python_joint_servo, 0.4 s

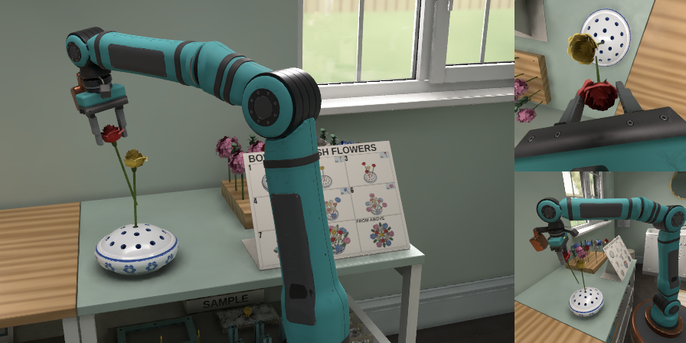R joints -54 4 82 -9 96 15, 476 489 1084, 9 -13 -99, -61 77 -16, 56. Base. Camera -901 122 1423, 95 0 -30, 0 -100 -1
arm.servo_j([-0.945, 0.078, 1.424, -0.164, 1.673, 0.261])
arm.gripper.move(0.056)
base.move(0.000, 0.000, 0.000)

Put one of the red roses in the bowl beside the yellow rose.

arm.servo_j([-1.018, 0.121, 1.422, -0.164, 1.683, 0.378])
arm.gripper.move(0.053)
